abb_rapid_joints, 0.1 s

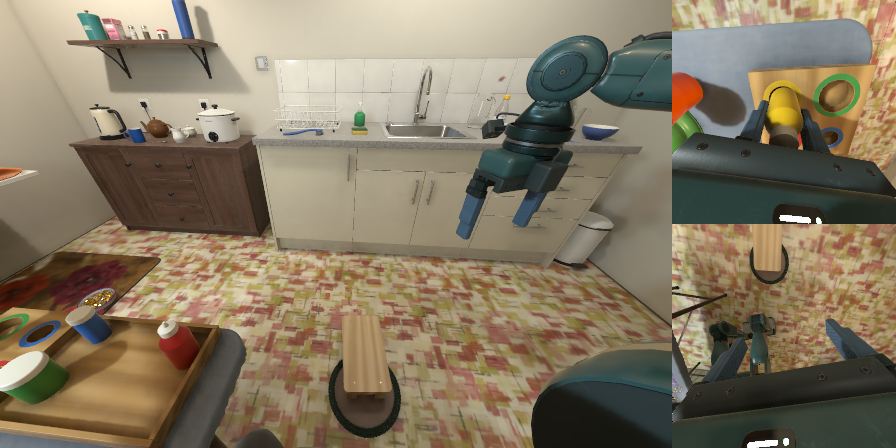R joints 0 118 18 115 122 -93 30, 337 -366 269, 0 0 -100, 0 -100 0, 110. L joints 95 63 -101 49 -84 86 -143, 490 596 86, 0 1 -100, 79 -62 0, 43. Torso joints 265. Base. Camera 115 -25 473, 80 -24 -55, -29 -96 0
T_ROB_R: MoveAbsJ [-0.1,117.6,18.1,114.6,122.4,-93.2,30.0], vmax, fine, tool0;
T_ROB_R: g_MoveTo 110.0;
T_ROB_L: MoveAbsJ [95.0,63.5,-101.2,48.9,-84.3,86.3,-143.1], vmax, fine, tool0;
T_ROB_L: g_MoveTo 42.8;
Set_torso [265.2];
Set_base [0.0,0.0,0.0];

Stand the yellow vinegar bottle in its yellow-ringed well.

T_ROB_L: MoveAbsJ [94.4,63.5,-101.1,48.9,-84.1,85.6,-143.2], vmax, fine, tool0;
T_ROB_L: g_MoveTo 33.0;
Set_base [-0.2,-0.2,0.0];
